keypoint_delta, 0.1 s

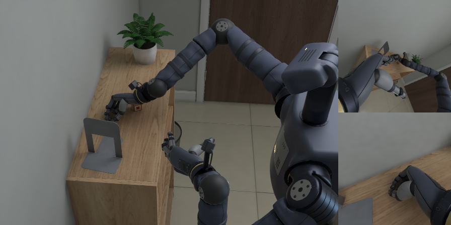R -220 1136 1258, -50 73 -46, -68 -1 73, 8, tips 16 30 125, 15 63 126, 6 44 74, -10 40 66, -21 39 60. L 58 888 900, 27 23 93, 96 -11 -25, 96, tips 15 12 123, 21 -106 124, 4 -106 125, -13 -107 122, -28 -104 102. Camera 1150, 0 66 75, 100 0 0

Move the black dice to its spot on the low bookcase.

R500503500496500504505500494t499505500i501494500m500500500r500500500l501500499 L500500500
